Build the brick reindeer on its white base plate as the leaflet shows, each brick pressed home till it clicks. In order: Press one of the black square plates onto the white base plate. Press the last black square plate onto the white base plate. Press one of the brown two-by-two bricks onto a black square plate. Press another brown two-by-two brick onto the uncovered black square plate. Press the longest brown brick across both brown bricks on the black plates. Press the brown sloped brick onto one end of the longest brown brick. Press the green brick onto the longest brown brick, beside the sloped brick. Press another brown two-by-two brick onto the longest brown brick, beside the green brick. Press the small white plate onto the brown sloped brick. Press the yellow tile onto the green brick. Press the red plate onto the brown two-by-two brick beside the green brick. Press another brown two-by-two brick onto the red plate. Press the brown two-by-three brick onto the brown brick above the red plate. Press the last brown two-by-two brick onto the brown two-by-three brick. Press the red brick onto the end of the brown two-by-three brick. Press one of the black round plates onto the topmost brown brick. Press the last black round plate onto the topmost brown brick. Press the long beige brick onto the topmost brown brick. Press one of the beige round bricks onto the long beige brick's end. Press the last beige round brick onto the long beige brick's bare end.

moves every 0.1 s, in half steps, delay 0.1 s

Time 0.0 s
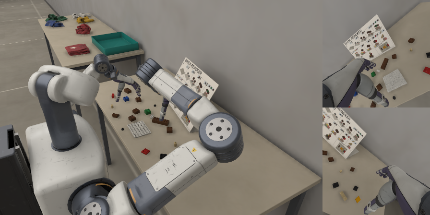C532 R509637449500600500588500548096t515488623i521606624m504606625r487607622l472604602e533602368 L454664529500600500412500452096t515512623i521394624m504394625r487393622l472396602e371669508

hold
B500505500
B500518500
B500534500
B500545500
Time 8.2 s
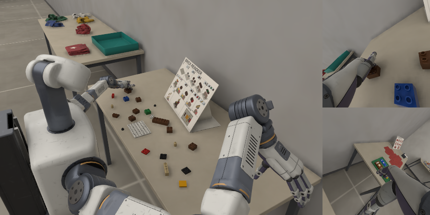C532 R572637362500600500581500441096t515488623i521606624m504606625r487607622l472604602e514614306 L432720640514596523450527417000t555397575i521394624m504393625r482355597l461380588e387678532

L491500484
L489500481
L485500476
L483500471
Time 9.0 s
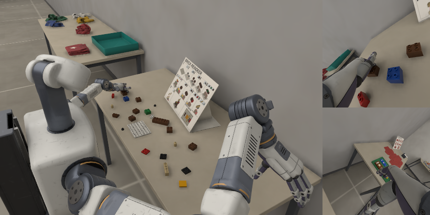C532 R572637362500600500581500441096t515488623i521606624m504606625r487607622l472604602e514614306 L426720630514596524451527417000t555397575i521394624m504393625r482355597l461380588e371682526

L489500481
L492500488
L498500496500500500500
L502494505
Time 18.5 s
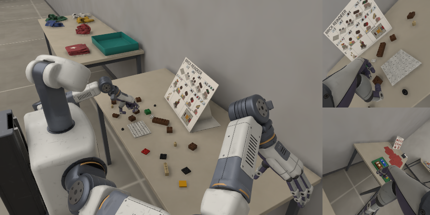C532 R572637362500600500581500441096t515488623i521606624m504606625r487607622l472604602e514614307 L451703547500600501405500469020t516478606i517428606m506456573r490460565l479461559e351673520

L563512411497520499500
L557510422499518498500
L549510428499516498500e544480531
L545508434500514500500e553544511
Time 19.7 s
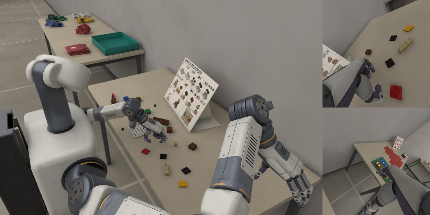C532 R572637362500600500581500441096t515488623i521606624m504606625r487607622l472604602e514614307 L489711492500600500400500509024t516480607i517425608m506456574r490460566l478461560e394693524

L533520450
L519518470
L509514485
L505510496
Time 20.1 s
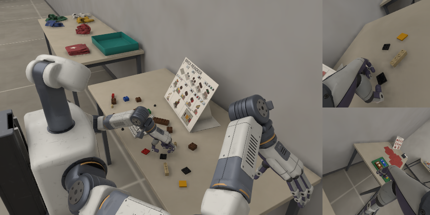C532 R572637362500600500581500441096t515488623i521606624m504606625r487607622l472604602e514614307 L497715480500600501401500512024t516480607i517425608m506456574r490460566l478461560e406699518

hold
L500504500
hold
hold
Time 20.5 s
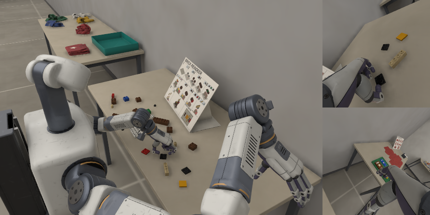C532 R572637362500600500581500441096t515488623i521606624m504606625r487607622l472604602e514614307 L498716480500600500401500512024t516480607i517425608m506456574r490460566l478461560e406700518

hold
L497508499t500496500i500505500
L496516495
Li500505500
L500504500t501497500i501505500
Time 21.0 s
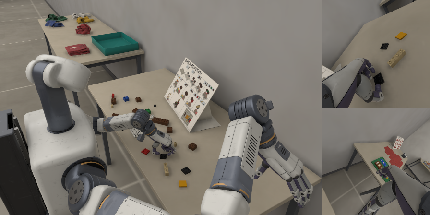C532 R572637362500600500581500441096t515488623i521606624m504606625r487607622l472604602e514614306 L497718479500600500401500512020t516478607i517429608m506456574r490460566l478461560e405700517

Li501505500
L500500500t501498500i501505500
Lt500497500i500505500
Lt500497500i500505500
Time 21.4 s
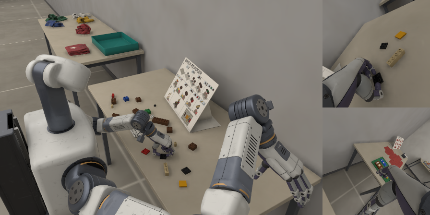C532 R572637362500600500581500441096t515488623i521606624m504606625r487607622l472604602e514614306 L497719479500600500401500512014t517475607i518435608m506456574r490460566l478461560e404701517

Lt500496500i500505500
Lt500496500i500505500
Lt500496500i500505500
Lt500499499i500502499
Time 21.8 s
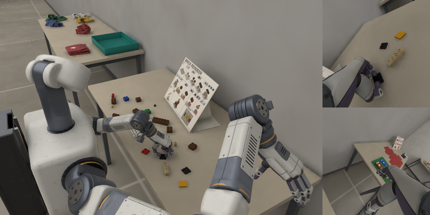C532 R572637362500600500581500441096t515488623i521606624m504606625r487607622l472604602e514614306 L497718479500600500401500512008t517471607i518439608m506456574r490460566l478461560e404701517

L500502500t500496497i501505497m500500498r500500498l501500498
Lt501492496i502508495m500500497r500500497
Lt501492496m500500497l501500497
Lt501491496i502511495m500500497r500500497l501500497
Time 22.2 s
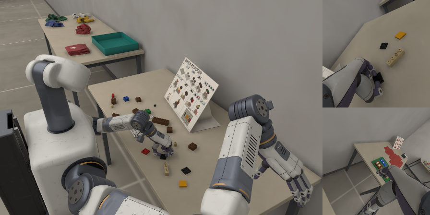C532 R572637362500600500581500441096t515488623i521606624m504606625r487607622l472604602e514614307 L497718479500600500401500512007t518470607i518439608m506456572r490460564l479461558e404701517

L501498502t500493496i501510495m500500497r500500497
L497492503t500494497i501509496m500500497l500500498
L490484517500498500500i501508496m500500497r500500497l500500498
L479480536500490500500t500495497m500500497l500500498
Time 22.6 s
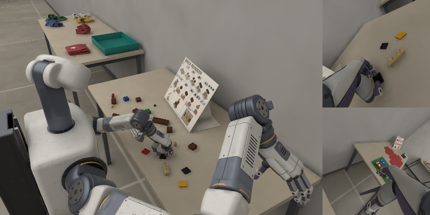C532 R572637362500600500581500441096t515488623i521606624m504606625r487607622l472604602e514614306 L497717480500600500401500512007t518470607i518439609m506456568r491460561l479461555e404700517

L462478563500480500500m500500497r500500497l500499498
L448480584500470500500m500500497l500499498
L439482599500462500500
L434486604500460500500i502508496m500499498r499499498l500499499
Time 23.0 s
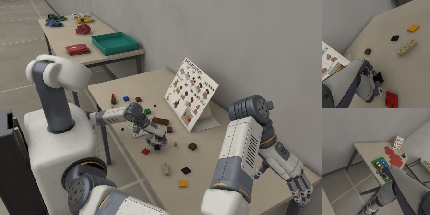C532 R572637362500600500581500441096t515488623i521606624m504606625r487607622l472604602e514614306 L488713494500600500400500495007t518470607i518439609m506456564r491460558l479460552e395695522

L435488605500460500500
L435490605500460500500t500494497i502509496l500499499
L439494599500466500500r500498499l500499499e416440507
L447502587500474500500e428446501
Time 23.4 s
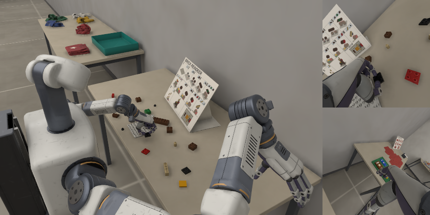C532 R572637362500600500581500441096t515488623i521606624m504606625r487607622l472604602e514614306 L474711516500600500406500467008t518470608i518439609m506455563r490459557l478459551e375683527

L461510565500482500500t500497497i501506496e449460499
L475518542
L487520521m500500501r500500501l500500501
L495516509
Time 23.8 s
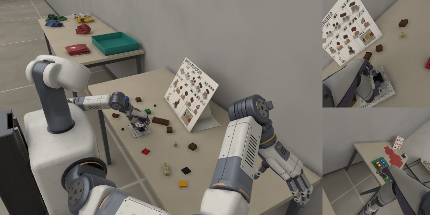C532 R572637362500600500581500441096t515488623i521606624m504606625r487607622l472604602e514614306 L467713528501600500410500457008t518470607i518439609m506455563r490457556l478458551e363674526

L499508503
L500504500
hold
hold
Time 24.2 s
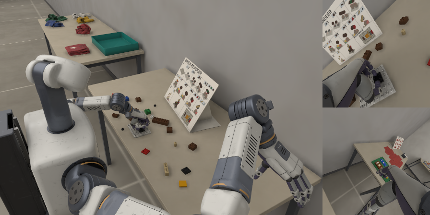C532 R572637362500600500581500441096t515488623i521606624m504606625r487607622l472604602e514614307 L467715528500600500410500457008t518470607i518439609m506455564r490458557l478458552e362674526

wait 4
L498502501503502501500
L497504499503506503500
L497504499
L500504500
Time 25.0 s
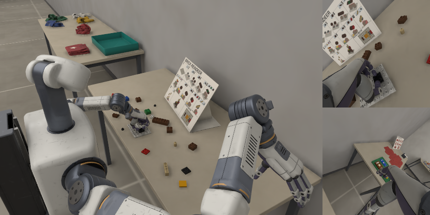C532 R572637362500600500581500441096t515488623i521606624m504606625r487607622l472604602e514614307 L466715528499600501409500459008t518470607i518439609m506455564r490458557l478458552e362674526

L500504500
L500506500
L500512500
L497518499
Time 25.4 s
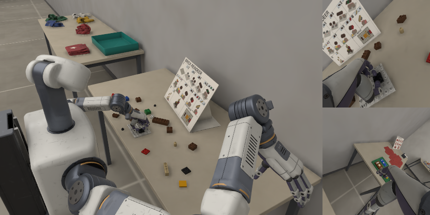C532 R572637362500600500581500441096t515488623i521606624m504606625r487607622l472604602e514614307 L466716528499600502409500460008t518470607i518439608m506455564r490458557l478458552e362674526

L497524499500500500500t499496498i501508497l501500500
L497528499t499496498i501509497
Lt499495498i501510496m500500499r500499499
Lt501493497l500500499
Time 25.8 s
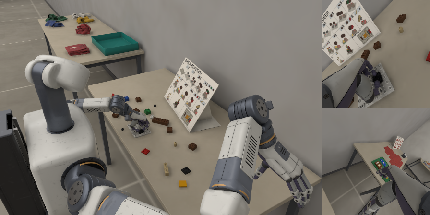C532 R571637362501600500581500441096t515488623i521606624m504606625r487607622l472604602e514614307 L466717528501600502408502460008t518470606i518438608m506455564r490458557l478458552e361675525

Lt501492497i502511496
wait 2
L498512501t500496498i501506498
L500502500t499500500i500501500
L500498500t500502500i500498500
L500496500t500505500i500495500
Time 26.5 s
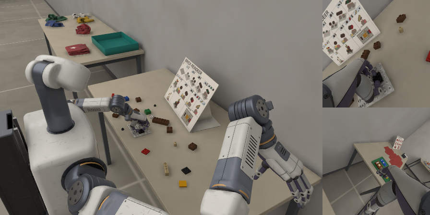C532 R572637362500600500581500441096t515488623i521606624m504606625r487607622l472604602e514614306 L466717528500600502408501460008t518470607i518438608m506455563r490457556l478458551e361675525

L500488500t499511500i499488500m500501503r500501502l500501501
L503478497i499489500m500500506r500500504l501503503
L513466481500506500500t499506500i499492500m500500506r500501505l501502505
L529458461500514500500i499497500m500500506r500501503
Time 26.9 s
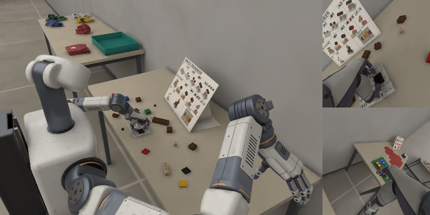C532 R572637362501600500581500441096t515488623i521606624m504606625r487607622l472604602e514614307 L466715528500600502409500460022t517479607i517428608m506456566r490457558l478460552e362674526

L549466439500530500500m500501505r500503504l500500502
L565480419500548500500m500501504r500502504l500500502
L571492409498558501500m500500503
L570498412498558501500l500500502
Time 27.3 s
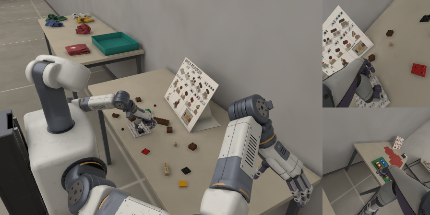C532 R572637362501600500581500441096t515488623i521606624m504606625r487607622l472604602e514614307 L476708516500600502402500479024t517481606i516425608m506457573r490460563l479461556e373679529

L570500410497558499500r500500502l500500502
L570502410499558498500
L571504409499558498500l500500502
L573506408498558501500
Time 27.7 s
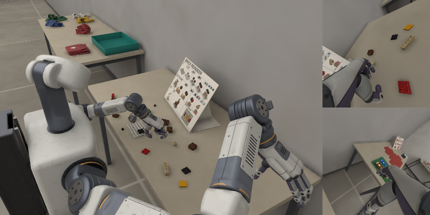C532 R572637362501600500581500441096t515488623i521606624m504606625r487607622l472604602e514614307 L490708498500600501402500521025t517481606i516425608m506456574r490460566l478461558e393688528

L571506409498556501500
L572506407497558499500l501500500
L573508404499558498500
L575512403500554500500
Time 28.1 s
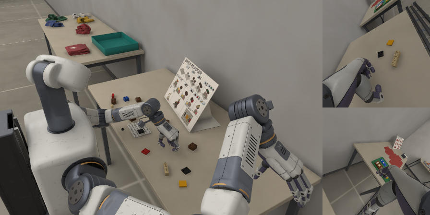C532 R572637362501600500581500441096t515488623i521606624m504606625r487607622l472604602e514614307 L505709478500600500419500559025t517481606i516425608m506456574r490460566l478461560e417692522

L570514410500546500500
L559516426500532500500
L540518447499518498500
L525520467
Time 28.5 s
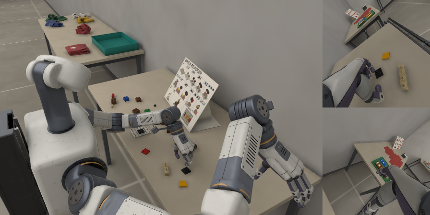C532 R572637362500600500581500441096t515488623i521606624m504606625r487607622l472604602e514614307 L519712460500600501443499582025t517481606i516425608m506456574r490460566l479461559e438692512

L512518484
L504512494
L502508499
hold
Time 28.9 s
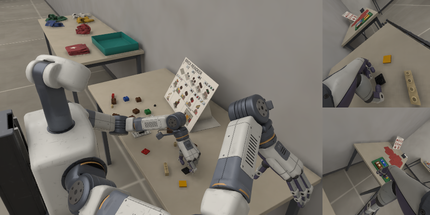C532 R572637362500600500581500441096t515488623i521606624m504606625r487607622l472604602e514614307 L523716455500600500445500584025t517481606i516425608m506456574r490460566l479461559e442693508

hold
hold
L498510501t500496500i500505500
L497518499
L497516499
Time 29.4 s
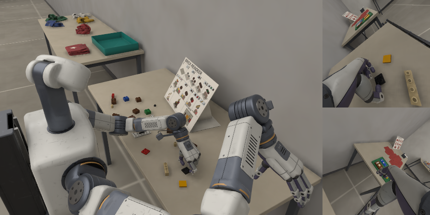C532 R572637362500600500581500441096t515488623i521606624m504606625r487607622l472604602e514614307 L523717455501600500445500584024t517480607i516426608m506456574r490460566l479461559e441694508

Li500505500
Lt500499500i500505500
L500500500t501497500i501505500
Lt501497500i501505500
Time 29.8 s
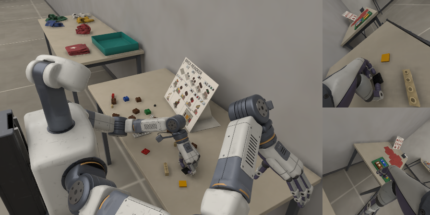C532 R572637362500600500581500441096t515488623i521606624m504606625r487607622l472604602e514614307 L523719455500600500445500584017t517477607i517433608m506456574r490460566l479461559e441694508

Lt501496500i501505500
Lt500496500i500505500
Lt500496500i500505500
Lt500499500i500501500
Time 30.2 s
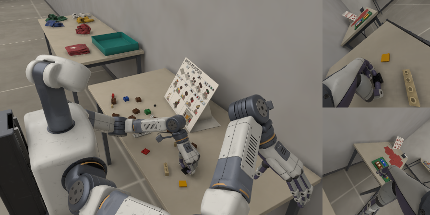C532 R572637362500600500581500441096t515488623i521606624m504606625r487607622l472604602e514614307 L523719455500600500445500584010t517473607i518438608m506456574r490460566l479461559e441694508

Lt500498498i501503498m500500499r500500499
Lt500495497i501506496m500500497r500500497l500500497
Lt500497498i500504498
Lm500500497r500500497
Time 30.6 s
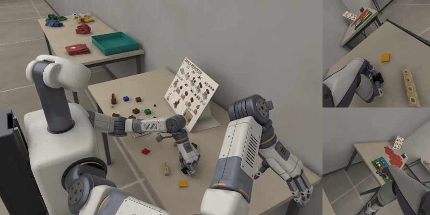C532 R572637362500600500581500441096t515488623i521606624m504606625r487607622l472604602e514614307 L523719455500600500445500584008t517471606i518439608m507456573r490460565l479461559e441694508

L498494501m500500497r500500497l501500498
L496484506500498500500i501505498m500500497l501499498
L486474522500494500500m500500497r500500497l500499498
L472468541500488500500m500500497r500500497l500500498
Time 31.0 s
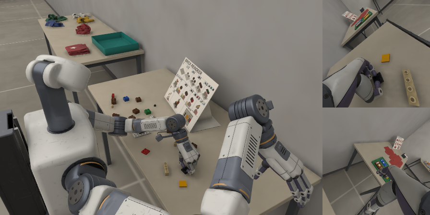C532 R572637362500600500581500441096t515488623i521606624m504606625r487607622l472604602e514614307 L522717456500600500445500583008t518471606i518439608m507456569r491460562l479461556e441694508

L453470567498472501500
L436474587498456501500m500500497r499499498l500499498
L426480600500446500500m500499498e393502550
L426484600501446502500t500497498i501506497m500499498
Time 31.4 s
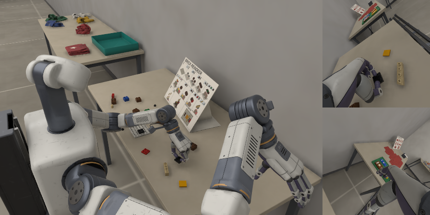C532 R572637362500600500581500441096t515488623i521606624m504606625r487607622l472604602e514614306 L513711468500600500430500571008t518471606i518439608m507456566r491460559l479460553e428693517

L428488600501446502500t500496498i501507496m500499498r500499499l500499499
L429490601501444502500t500495498i501508496r500499498
L426492600500444500500t500495497l500499499
L425492601500444500500t500494496i502509495r500499499l500500499
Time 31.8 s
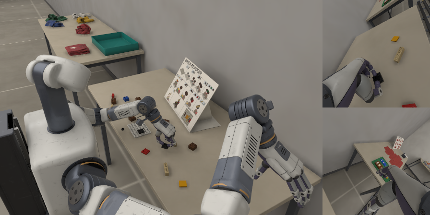C532 R572637362500600500581500441096t515488623i521606624m504606625r487607622l472604602e514614306 L498708489500600500408500539008t518470607i518439608m507455563r490459557l478458552e405691525

L425492603501446502500t500495497i502508496r500498499
L427494602501446502500t500498498i501506497
L427496602500448500500t500499498i501505497e396438507
L425500603500448500500m500500501r500500501
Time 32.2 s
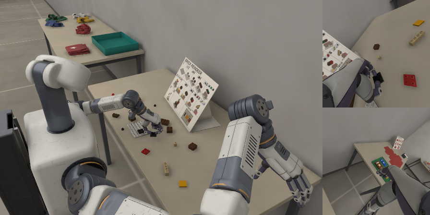C532 R572637362500600500581500441096t515488623i521606624m504606625r487607622l472604602e514614306 L483707510500600500400500500008t518470607i518439608m507455563r490457556l478458551e382681530

L430502594501454502500l501500501
L437506589501458502500e429430497
L443512580500468500500e444488477
L447524574500480500500e453528464
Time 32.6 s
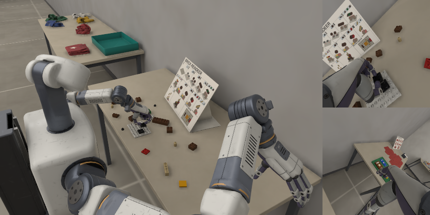C532 R572637362501600500581500441096t515488623i521606624m504606625r487607622l472604602e514614306 L468707531500600500406500466008t518471607i518439608m507455564r490457557l478458552e363666530

L457532556501488502500
L475534533i501505498
L490528513t499497498
L497518503t499498499
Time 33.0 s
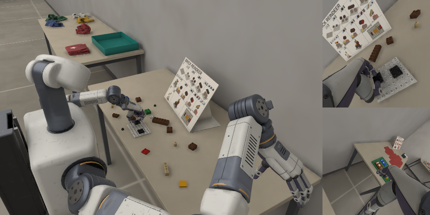C532 R572637362501600500581500441096t515488623i521606624m504606625r487607622l472604602e514614306 L460712542500600499410500457008t518471607i518439608m507455564r490457557l479458552e356671524

L500508500
hold
hold
hold
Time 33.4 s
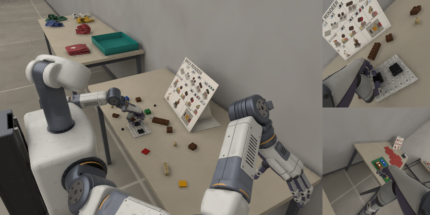C532 R572637362500600500581500441096t515488623i521606624m504606625r487607622l472604602e514614306 L460715543500600500410500457008t517470607i518439608m507455564r490457557l479458552e356672523

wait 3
L498502501500502500500
L498506501
L500506500500502500500
L500504500
